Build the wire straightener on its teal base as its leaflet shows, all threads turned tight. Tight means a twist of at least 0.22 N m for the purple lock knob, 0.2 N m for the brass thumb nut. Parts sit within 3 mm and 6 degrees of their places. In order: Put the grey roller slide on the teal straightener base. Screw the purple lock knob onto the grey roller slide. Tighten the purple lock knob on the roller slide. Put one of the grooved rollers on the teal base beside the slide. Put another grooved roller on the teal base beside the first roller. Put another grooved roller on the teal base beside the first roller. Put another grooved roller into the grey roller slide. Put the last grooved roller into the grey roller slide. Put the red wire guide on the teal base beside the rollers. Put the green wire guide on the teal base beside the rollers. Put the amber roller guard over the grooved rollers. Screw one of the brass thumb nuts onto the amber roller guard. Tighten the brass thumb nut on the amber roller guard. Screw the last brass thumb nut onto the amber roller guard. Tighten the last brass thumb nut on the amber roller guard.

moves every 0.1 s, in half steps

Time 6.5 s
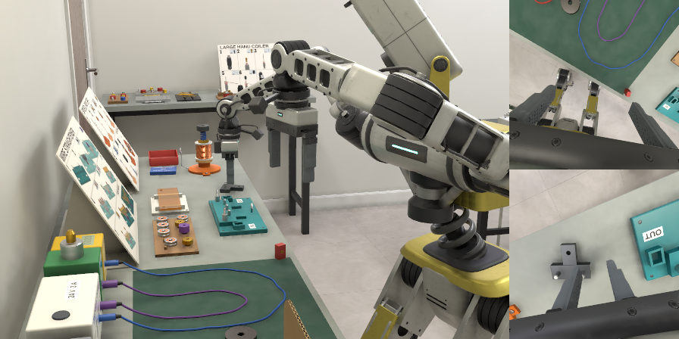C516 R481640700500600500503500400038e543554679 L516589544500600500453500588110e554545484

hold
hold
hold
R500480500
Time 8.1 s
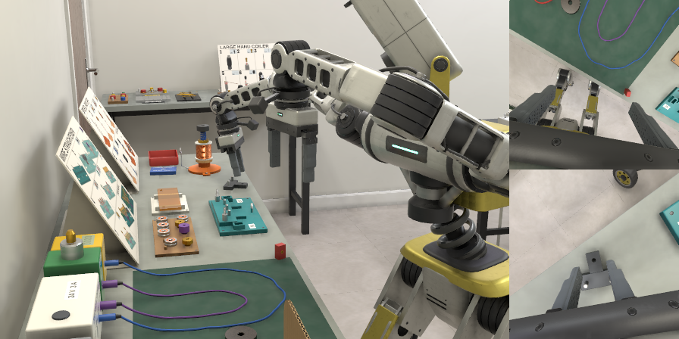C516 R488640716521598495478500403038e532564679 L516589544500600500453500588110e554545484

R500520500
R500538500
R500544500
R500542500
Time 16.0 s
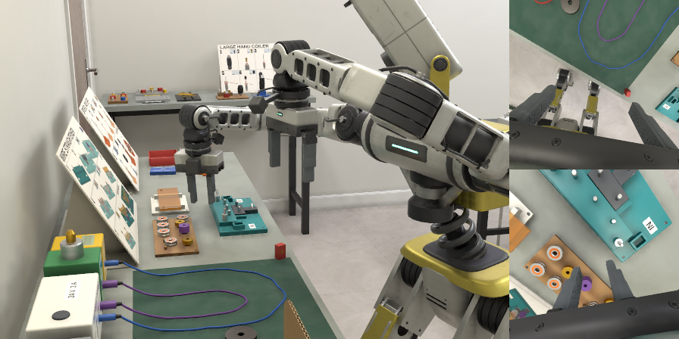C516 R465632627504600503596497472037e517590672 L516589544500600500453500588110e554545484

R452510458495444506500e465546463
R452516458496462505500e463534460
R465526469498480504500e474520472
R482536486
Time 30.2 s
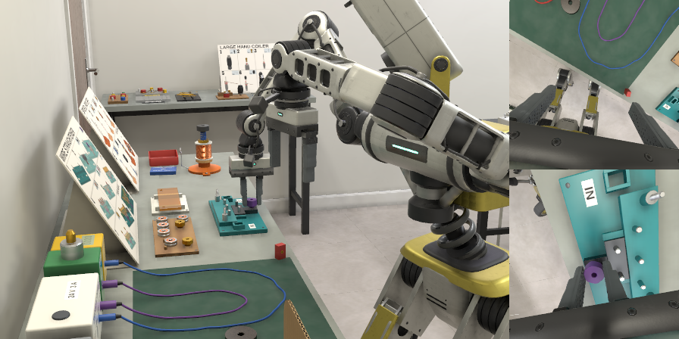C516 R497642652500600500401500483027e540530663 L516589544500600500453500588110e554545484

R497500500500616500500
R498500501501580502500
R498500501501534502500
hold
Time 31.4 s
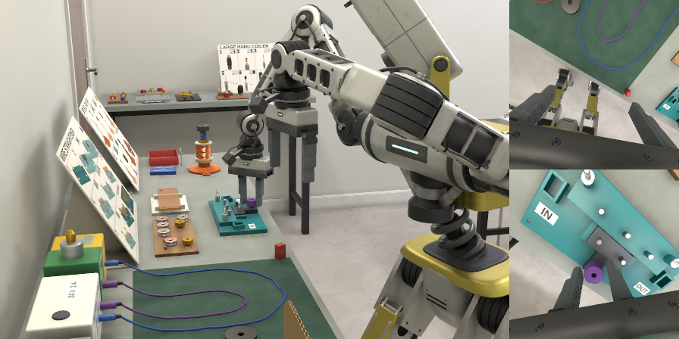C516 R496642652500600500408500539035e536527658 L516589544500600500453500588110e554545484

R500500500500388500500
R500500500500382500500
R500500500500382500500
R500500500500382500500
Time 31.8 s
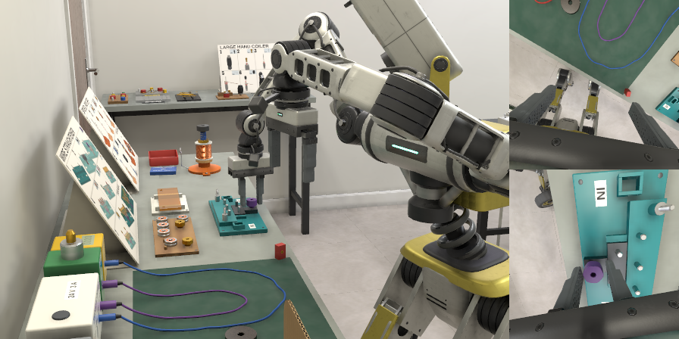C516 R496642652500600500405500468035e542532666 L516589544500600500453500588110e554545484

R500502500500382500500
R500500500500382500500
R501500502500382500500
R500500500500382500500
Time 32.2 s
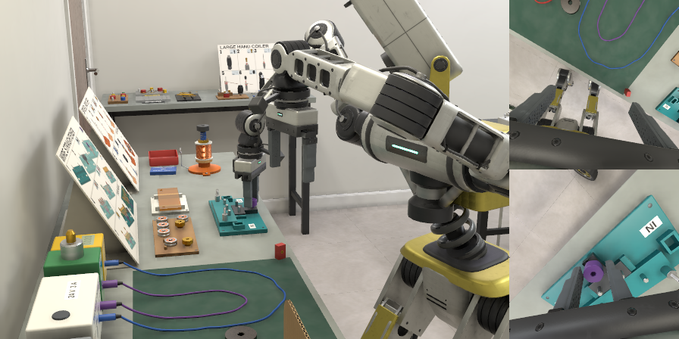C516 R496642652500600500464500407035e546537671 L516589544500600500453500588110e554545484

R500500500500382500500
R500500500500382500500
R500500500500382500500
R500502500500382500500
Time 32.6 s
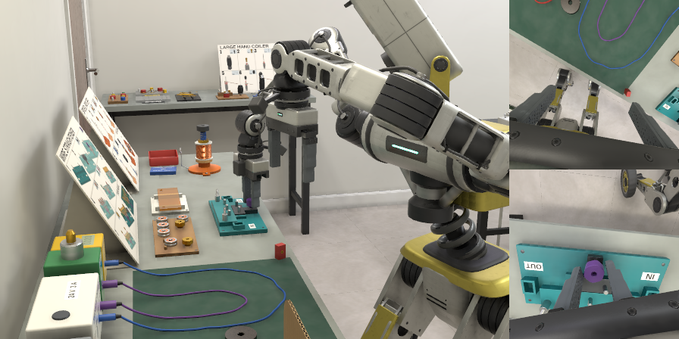C516 R496642652500600500557500418035e548541674 L516589544500600500453500588110e554545484

R500500500500382500500
R500500500500380500500
R500500500500380500500
R500500500500382500500
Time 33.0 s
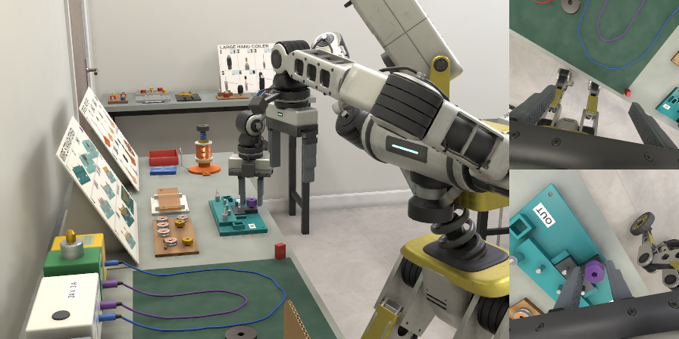C516 R496642652500600500600500492035e550545677 L516589544500600500453500588110e554545484

R500500500500382500500
R500500500500382500500
R500500500500382500500
R500500500500382500500
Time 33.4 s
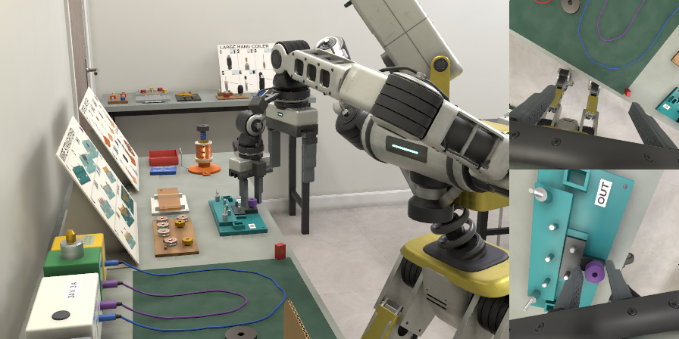C516 R496642652500600500571500571035e551547678 L516589544500600500453500588110e554545484

R500500500500380500500
R500500500502384499500
R500500500502420499500e503512508
R500500500500466500465
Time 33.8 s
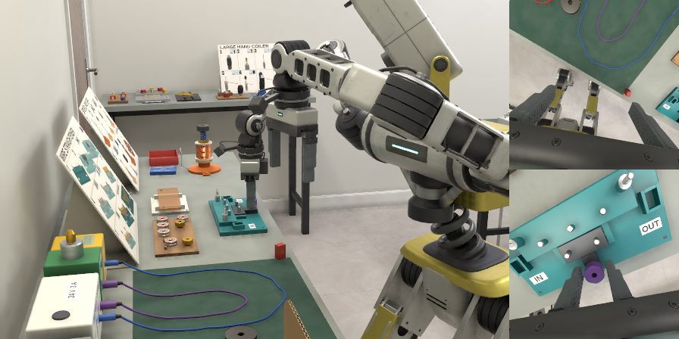C516 R496642652500600500502500600035e552550679 L516589544500600500453500588110e554545484

hold
hold
hold
R500500500500504500500
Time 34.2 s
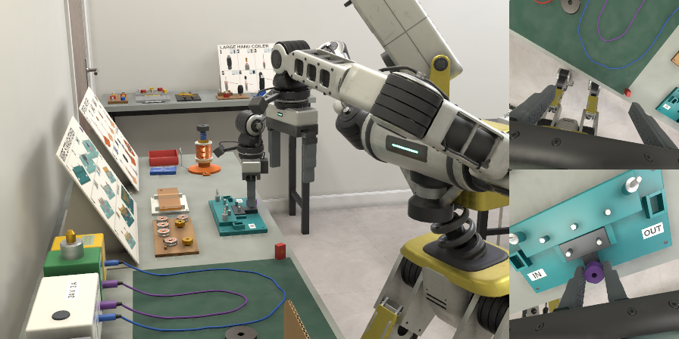C516 R496642652500600500499500600027e552550680 L516589544500600500453500588110e554545484

R500500500500540500500
R500500500500586500500
R500502500500612500500
R500502500500618500500
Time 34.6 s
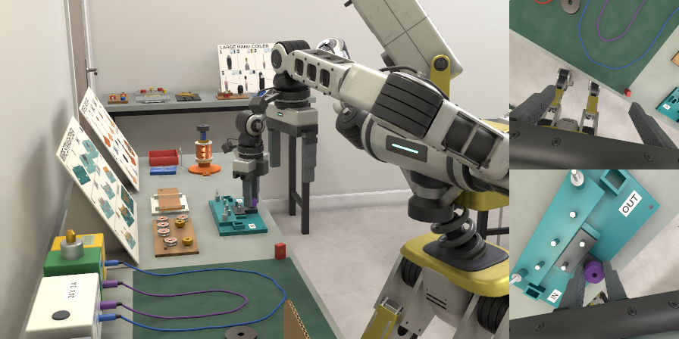C516 R496642652500600500557500582027e552548679 L516589544500600500453500588110e554545484

R502502499500620500500
R500502497500620500500e496492495
R499502498500618500500
R499502498500618500500
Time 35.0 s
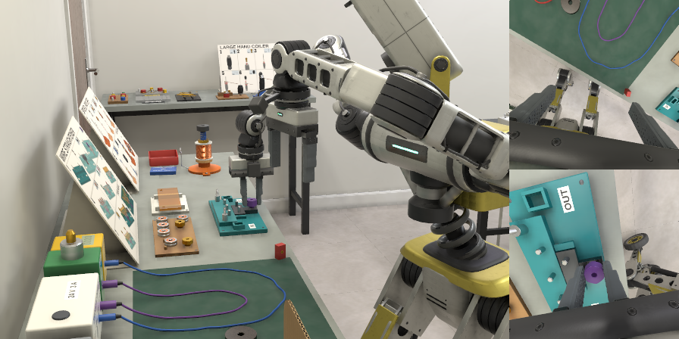C516 R497642652500600500600500508027e551546677 L516589544500600500453500588110e554545484

R499502498500618500500
R499502498500618500500
R499502498500618500500
R499502498500620500500e491488492
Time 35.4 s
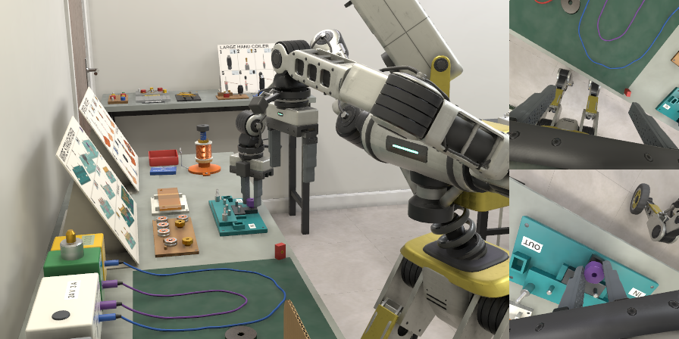C516 R497642652500600500571500429027e549543675 L516589544500600500453500588110e554545484

R498502497500620500500
R496502498500618500500
R497502500500618500500
R497502500501618502500
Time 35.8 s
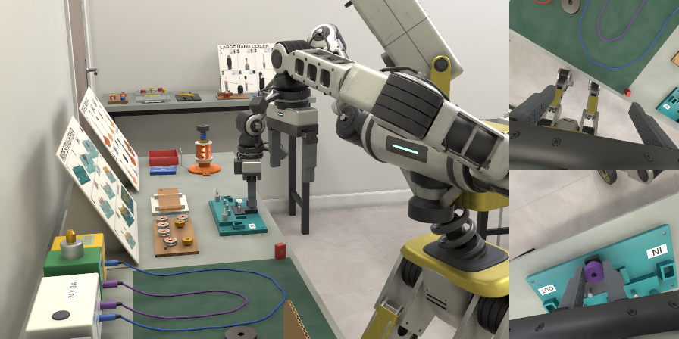C516 R497642652501600500491500400027e547539673 L516589544500600500453500588110e554545484

R497502500501618502500
R497502500500620500500
R497502500500620500500e484480482
R497502500500618500500
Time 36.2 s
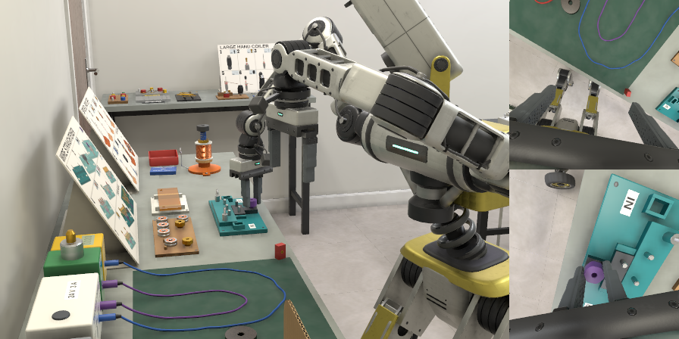C516 R497642652500600500418500443027e544534668 L516589544500600500453500588110e554545484

R497502500500618500500
R498502501500618500500
R498502501500618500500
R498502501500616500500
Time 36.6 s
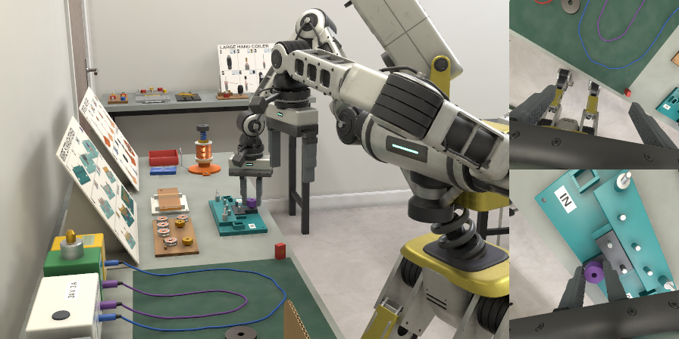C516 R497642652500600499403500526027e539529662 L516589544500600500453500588110e554545484

R498502501500580500500e482484476
R498502501500534500500
hold
hold
